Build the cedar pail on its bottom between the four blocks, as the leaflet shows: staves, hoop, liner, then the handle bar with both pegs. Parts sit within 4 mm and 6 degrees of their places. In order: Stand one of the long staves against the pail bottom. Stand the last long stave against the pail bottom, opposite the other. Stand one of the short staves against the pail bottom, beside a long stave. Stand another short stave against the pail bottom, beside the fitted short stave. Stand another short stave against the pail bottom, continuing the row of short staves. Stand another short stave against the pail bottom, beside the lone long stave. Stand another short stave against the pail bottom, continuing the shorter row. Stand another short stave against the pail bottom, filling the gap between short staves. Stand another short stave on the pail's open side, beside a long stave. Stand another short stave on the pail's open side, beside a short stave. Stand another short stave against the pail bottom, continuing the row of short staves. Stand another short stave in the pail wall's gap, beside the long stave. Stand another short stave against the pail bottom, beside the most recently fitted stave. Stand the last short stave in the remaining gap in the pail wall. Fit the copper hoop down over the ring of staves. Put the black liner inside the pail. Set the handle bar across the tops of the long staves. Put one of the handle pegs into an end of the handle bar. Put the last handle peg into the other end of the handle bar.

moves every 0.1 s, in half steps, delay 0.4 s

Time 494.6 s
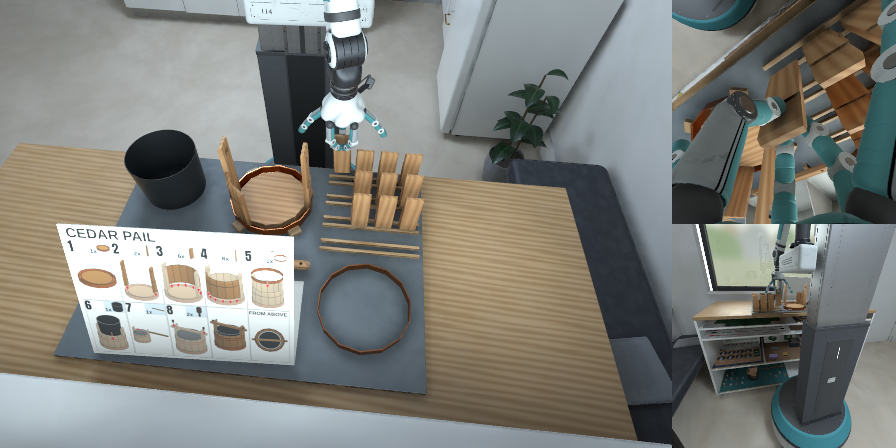C556 R507679427500600500495500400008t500489646i600468639m507511646r494510646l400467639e489530478

R465394476502442501500i497501502l504501502
R457410467500430500500
R449434459500422500500
R442452455501418502500
R439468452501416502500
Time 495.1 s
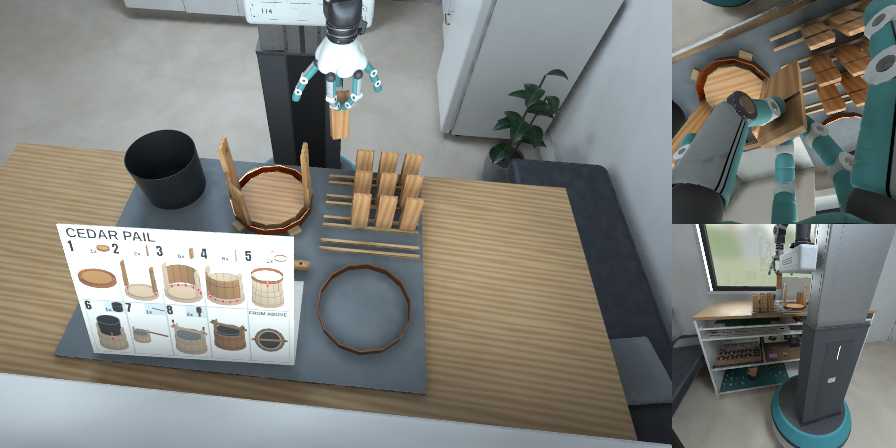C556 R505646425500600500523500403008t500489646i591470644m507510646r494510646l409470644e481518500

R439480452500414500500
R436490453500414500500
R436494453498414501500
R437498451498414501500
R437502451499414502500
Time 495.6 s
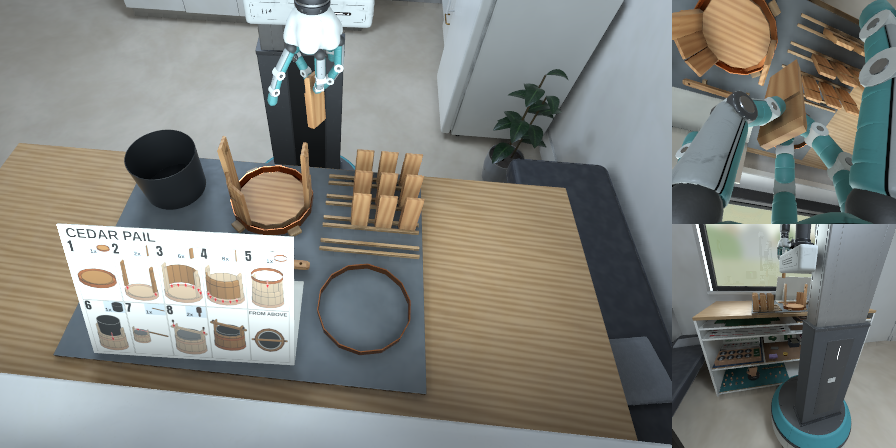C556 R491629414500600500583500444008t500489646i590471645m507510646r494510646l411471645e477518502

R436510453500414500500
R434520452498412499500i501500499r505488493
R434532452498412499500
R442552457498420501500
R449574461498430501500i499500500
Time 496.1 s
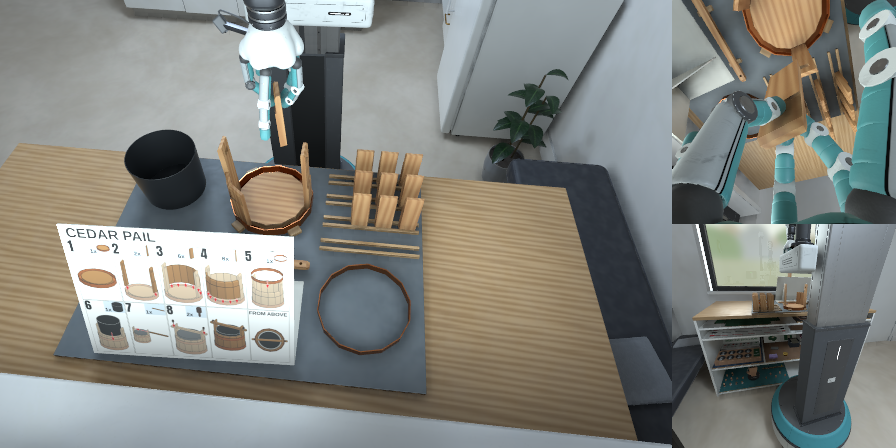C556 R474628399500600500597500524008t500489646i590471645m507510646r494510646l411471645e473521491

R459594470498442501500
R469608479498458499500
R480618488498474499500
R491618495498486501500
R498602501
